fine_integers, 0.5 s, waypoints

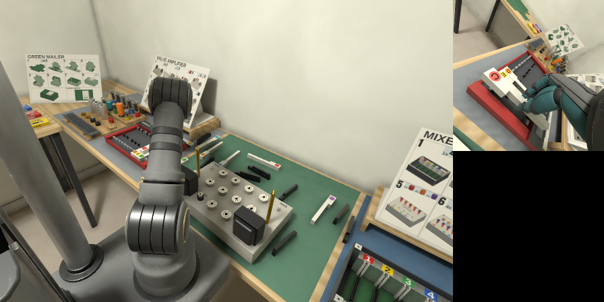R 375 452 102, 0 -1 -100, -3 100 -1, 7, tips 13 30 106, 18 50 107, 3 49 106. Base. Camera -90 -268 610, 66 51 -56, 64 -77 5
37519,45249,10231,-482,31411,-148,679,1277,2995,10590,1840,4962,10659,347,4906,10606,0,0,0

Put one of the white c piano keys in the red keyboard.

37438,45325,9042,-491,31402,-91,0,1249,5169,9763,1734,3870,10294,403,3742,10014,5,1,1
